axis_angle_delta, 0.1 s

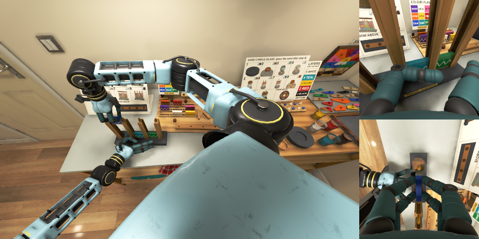R 526 -94 224, 4 3 -100, 66 -75 1, 7, tips 19 -12 130, 19 11 131, -19 11 131, -19 -12 130. L 457 -119 81, 34 -89 -29, -93 -36 0, 54, tips 19 92 115, 19 22 85, -19 -74 128, -19 92 115. Base. Head -49 55. Camera 102 -55 660, 37 -43 -82, -75 -66 0

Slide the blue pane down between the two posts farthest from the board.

right position: 0.2 0.3 -4.5; rotation: -0.68 0.73 0.01 3.0; gripper: 0.0; thumb: 0.0 1.0 -0.4; index: 0.0 -1.6 -0.7; middle: 0.0 -1.6 -0.8; ring: 0.0 1.5 -0.7
left position: 0.1 0.0 0.0; rotation: 0.44 -0.09 0.89 0.1; gripper: 5.5; thumb: 0.0 0.0 0.0; index: 0.0 0.0 0.0; middle: 0.0 0.0 0.0; ring: 0.0 0.0 0.0
base: 0.0 0.0 0.0
